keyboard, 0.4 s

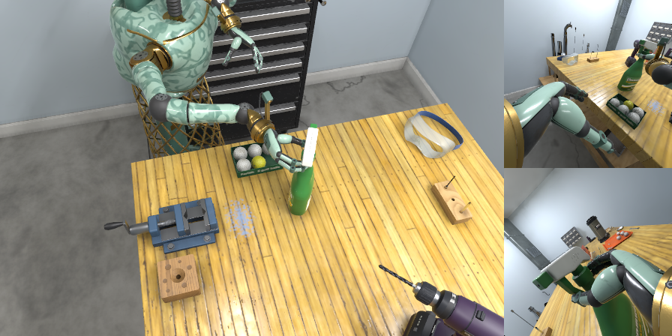R 136 726 542, 97 7 -22, -22 -1 -98, 40, tips 12 12 105, 18 66 105, 4 64 105. L -27 768 908, -17 61 -77, -98 -11 13, 81, tips 13 10 103, 18 -89 104, 3 -89 105. Camera 936, 1 82 57, 100 -1 0

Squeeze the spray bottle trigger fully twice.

R> d1 r1 w6 z5 thumb -6 -38 11 index 0 27 6 middle 0 14 3 L> w1
